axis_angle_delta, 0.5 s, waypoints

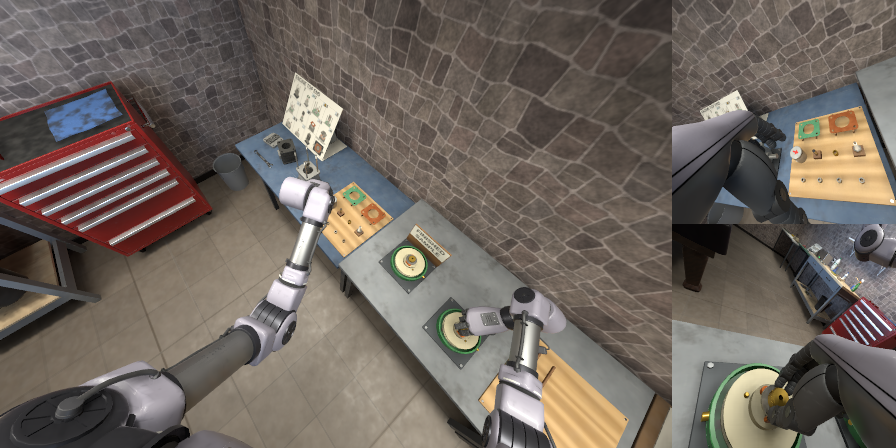R 423 -364 78, -1 0 -100, -43 91 0, 22, tips 15 28 125, 22 65 126, 5 65 126, -11 40 66, -27 38 59. L 605 223 243, 0 0 -100, -100 0 0, 96, tips 15 12 123, 26 -105 124, 5 -106 125, -16 -106 122, -40 -102 103. Base. Camera 221 23 897, 45 17 -88, 36 -93 0

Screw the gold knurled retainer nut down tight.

right position: 0.0 0.0 -0.1; rotation: -0.02 -0.01 -1.00 30.9; gripper: 0.4; thumb: 0.2 1.3 -0.4; index: -0.1 -0.8 -0.2; middle: 0.0 -0.5 -0.2; ring: 0.0 0.0 -0.5; little: 0.0 0.0 -0.3
base: 0.0 0.0 0.0
